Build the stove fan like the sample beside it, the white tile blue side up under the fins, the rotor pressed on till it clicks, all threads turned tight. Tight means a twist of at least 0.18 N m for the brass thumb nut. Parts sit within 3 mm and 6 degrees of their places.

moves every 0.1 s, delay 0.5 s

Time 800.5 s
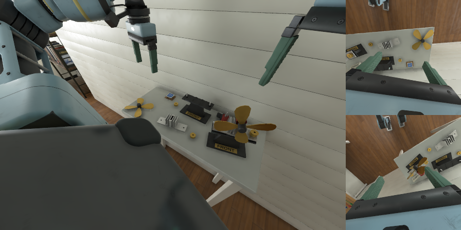C545 R550529286499600500440500580110e575495217 L474546360500600500440500580110e405511335 E553545

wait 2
L499501501500499500500
L498502503500496499500
L497503505499494499500
L495504506499492498500e496504499
L494506507499490498500e494505498
L494508509498487497500e494508499
L493510511497485497500e494510500
L493511512497484497500e493512500
L493513512497483497500e493514500
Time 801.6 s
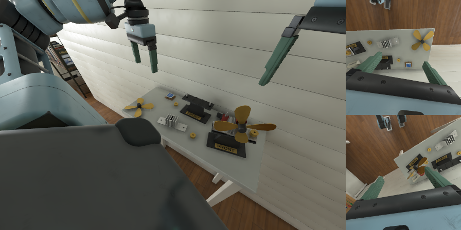C545 R550529286499600500440500580110e575495217 L473547362501600499435501576110e404513336 E553545

L493515513496481497500e493515500
L493517513496480497500e494516501
L494518513495479497500e495518502
L496520513495479497500e497518503
L498522513494478498500e498518503
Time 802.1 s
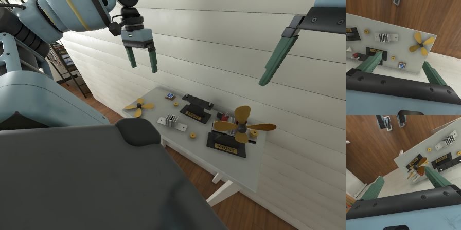C545 R550529286499600500440500580110e575495217 L470552367506600496420508559110e401518335 E553545

L500524513494478498500e500518504
L502525512494479499500e502518505
L504524511494479500500e504516506
L507524510493479500500e505518507
L508524510494480501500e506516507
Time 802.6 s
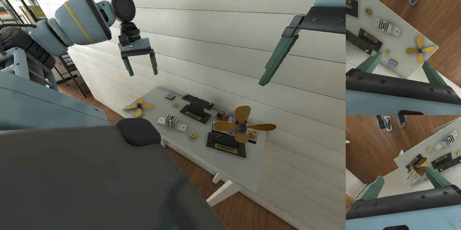C545 R550529286499600500440500580110e575496217 L467562374515598491404517521110e398527336 E553545

L510523510494481501500e509513509
L511522509494481502500e510511509
L512521509495482503500e511511508
L512519508496483503500e511509508
L512517508497484503500e511507507
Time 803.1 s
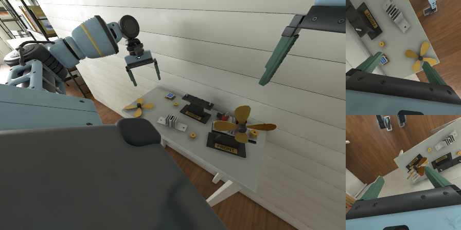C545 R550529286499600500440500580110e575495217 L470575380521597486404517479110e399536339 E553545

L512515508498484504500e511506508
Re500499500 L512513508498485504500e512502507
L511510508499486504500e511500507
Re499500500 L510508509500486504500e512498506
L509508507500488504500e511499507
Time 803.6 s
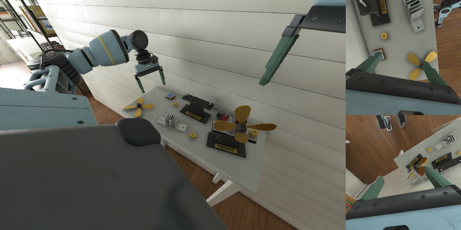C545 R550529286499600500440500580110e575495217 L476586385521596484416510447110e405542343 E553545

L507506507500490503500e509499505
L506505506500491503500e508498505
L504503506501492503500e506496504
L503502505501493503500e504496503
L503501504501495502500
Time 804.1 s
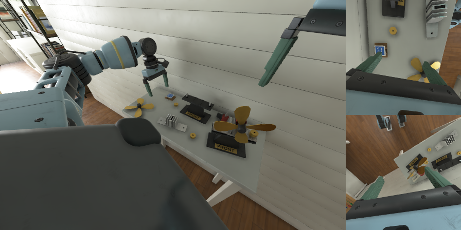C545 R550529286499600500440500580110e575495217 L482592389517598487432503427110e411544347 E553545

L502501503501496501500
L501501502
L501500501500499500500
hold
L500500500
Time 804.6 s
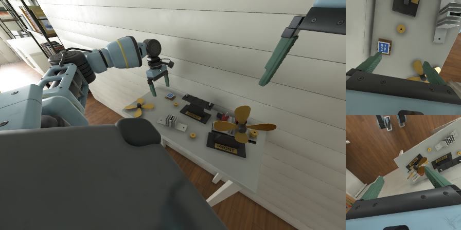C545 R550529286499600500440500580110e575495217 L484594392514599491444500417110e416542349 E553545

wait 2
L505507507500500500460
L510515515500500500460
L515522521500500500460
L517524524500500500466
L515521521
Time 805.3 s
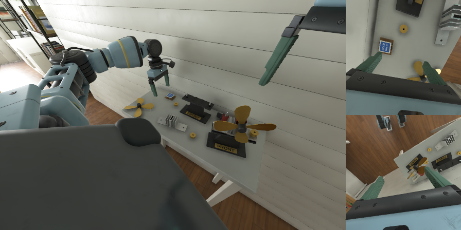C545 R550529286499600500440500580110e575495217 L485594393513599492447500415110e416542349 E553545

L511516515
L506508508
hold
hold
hold
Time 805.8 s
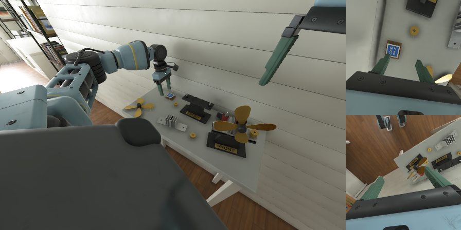C545 R550529286499600500440500580110e575495217 L489601400513599491447500415069e427544353 E553545

hold
hold
hold
L503502503e507496502
L506504506e511498502
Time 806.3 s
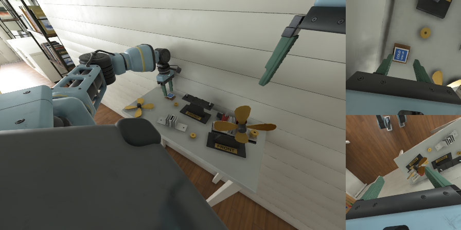C545 R550529286499600500440500580110e575495217 L493607405513599491446500416056e433545354 E553545

L506506504
L503510501
L501510500
L501509499
L502506499
L501504500
L500502500
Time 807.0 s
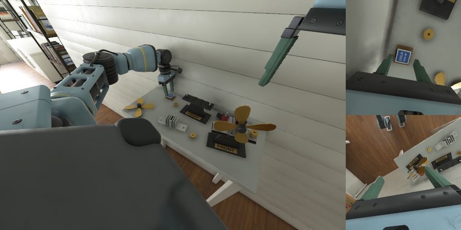C545 R550529286499600500440500580110e575495217 L495608406513599491446500416056e435545355 E553545

hold
hold
L500500500500500500472
hold
hold
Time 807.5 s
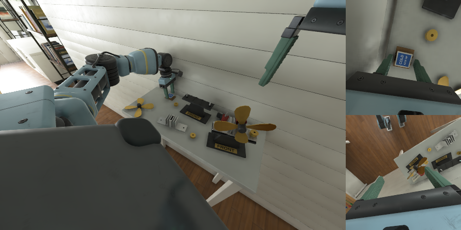C545 R550529286499600500440500580110e575495217 L496612406513599492446500416056e436546355 E553545

hold
L500493499
L501481498
L507469493500501500500
L515461484
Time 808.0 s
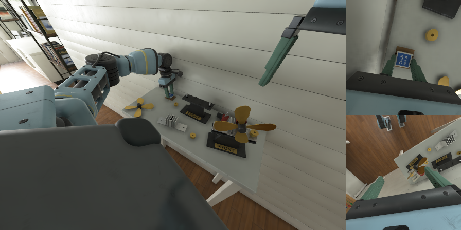C545 R550529286499600500440500580110e575495217 L496612406513599492446500416039e436546355 E553545

L522458476500501501500
L525458473500502501500e503484500
L527461470
L529466468499502500500
L533477465
